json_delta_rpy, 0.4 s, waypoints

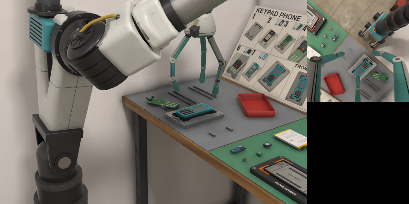R 395 -63 139, 0 -1 -100, -25 97 0, 103, tips 0 -57 200, 51 29 200, -51 29 200. Camera -221 -925 537, 44 81 -39, 87 -49 -1

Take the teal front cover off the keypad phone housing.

{"arm": {"position": {"x": 15.6, "y": 76.0, "z": -58.5}, "rotation": {"roll": 0.4, "pitch": -0.2, "yaw": 15.5}, "grip": 0.39, "thumb": {"thumb_x": 0.0, "thumb_y": 15.8, "thumb_z": 0.0}, "index": {"index_x": -16.0, "index_y": -9.2, "index_z": 0.0}, "middle": {"middle_x": 16.0, "middle_y": -9.2, "middle_z": 0.0}}}
